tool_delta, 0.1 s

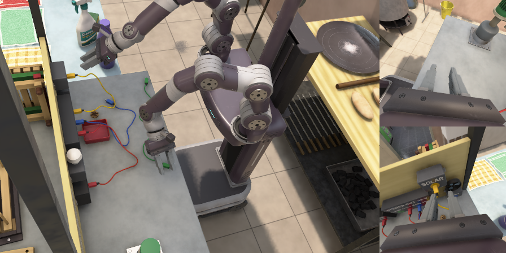R -235 1059 961, -77 62 -16, -17 4 99, 27. L 91 1221 633, 34 70 -63, -88 1 -47, 33. Base. Camera 1324, 12 82 56, 99 -14 0

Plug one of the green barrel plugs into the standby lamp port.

R490529494480504521500 L454497486521499479500 B500500500
